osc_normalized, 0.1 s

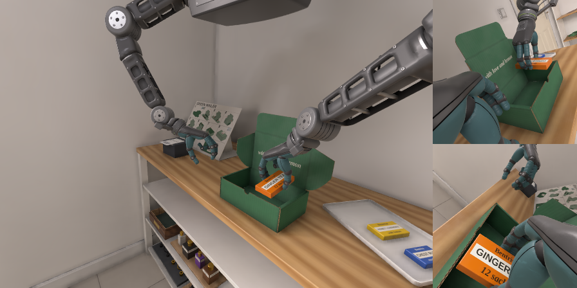R 19 -136 900, 18 0 -98, 5 100 1, 53, tips 16 13 124, 24 80 125, 6 81 125, -10 42 57. L -47 124 909, 11 -36 -93, -66 67 -34, 47, tips 15 -16 124, 23 -78 125, 6 -78 126, -10 -40 66. Base. Camera -508 -445 1185, 65 71 -29, 74 -67 3

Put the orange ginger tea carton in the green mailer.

[0.001, 0.019, 0.002, -0.008, -0.006, 0.013, 0.21, 0.000, 0.000, 0.000, 0.000, 0.000, 0.000, 0.000, 0.000, 0.000, 0.000, 0.000, 0.000, 0.000, 0.000, 0.000, 0.000, 0.000, 0.000, 0.03, 0.000, 0.000, 0.000, 0.000, 0.000, 0.000, 0.000, 0.000, 0.000, 0.000, 0.000, 0.000, 0.000, 0.000, 0.000]
